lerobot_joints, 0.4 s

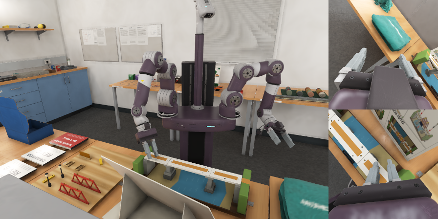R joints 23 -4 52 106 -104 -30 -130, 412 -221 125, 43 34 -84, 61 -79 -1, 25. L joints 100 20 51 118 -82 -67 13, 221 444 108, 89 22 -41, 37 -86 36, 94. Torso joints 655. Base. Camera 1200 -49 651, -93 -13 -35, -13 99 -3
{"right_j1.pos": 23.2, "right_j2.pos": -3.6, "right_j3.pos": 52.4, "right_j4.pos": 105.9, "right_j5.pos": -104.3, "right_j6.pos": -30.0, "right_j7.pos": -129.5, "right_grip.pos": 27, "left_j1.pos": 100.2, "left_j2.pos": 20.4, "left_j3.pos": 50.6, "left_j4.pos": 118.0, "left_j5.pos": -82.4, "left_j6.pos": -66.8, "left_j7.pos": 13.1, "left_grip.pos": 100, "t1.pos": 655.1, "forward.pos": 0.0, "left.pos": 0.0, "turn_left.pos": 0.0}

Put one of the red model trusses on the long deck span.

{"right_j1.pos": 29.1, "right_j2.pos": 3.7, "right_j3.pos": 51.8, "right_j4.pos": 98.2, "right_j5.pos": -113.6, "right_j6.pos": -43.7, "right_j7.pos": -139.5, "right_grip.pos": 27, "left_j1.pos": 100.2, "left_j2.pos": 20.4, "left_j3.pos": 50.6, "left_j4.pos": 118.0, "left_j5.pos": -82.4, "left_j6.pos": -66.8, "left_j7.pos": 13.1, "left_grip.pos": 100, "t1.pos": 655.1, "forward.pos": 0.0, "left.pos": 0.0, "turn_left.pos": 0.0}
